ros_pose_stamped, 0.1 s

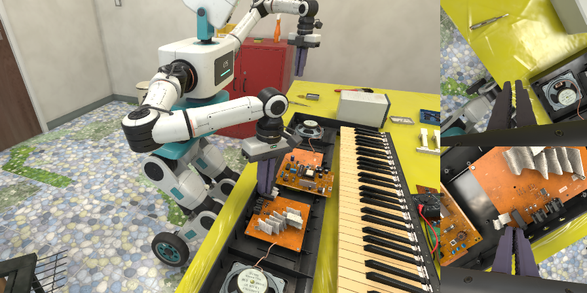R 405 -377 36, 1 0 -100, -70 -72 0, 6. L 399 270 207, 0 0 -100, 91 -42 0, 8. Base. Camera 506 -974 516, -32 81 -50, 93 36 0
right_pose: {position: {x: 0.4050, y: -0.3767, z: 0.0356}, orientation: {x: -0.927, y: 0.376, z: -0.002, w: 0.001}}
right_gripper: {position: 0.0056}
left_pose: {position: {x: 0.3994, y: 0.2698, z: 0.2070}, orientation: {x: -0.844, y: -0.536, z: 0.000, w: 0.002}}
left_gripper: {position: 0.0075}
base: {forward: 0.0000, left: 0.0000, turn_left: 0.000}

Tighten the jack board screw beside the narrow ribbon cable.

right_pose: {position: {x: 0.4083, y: -0.3739, z: 0.0336}, orientation: {x: -0.821, y: 0.572, z: 0.000, w: 0.004}}
right_gripper: {position: 0.0000}
left_pose: {position: {x: 0.3997, y: 0.2696, z: 0.2070}, orientation: {x: -0.844, y: -0.536, z: 0.000, w: 0.002}}
left_gripper: {position: 0.0088}
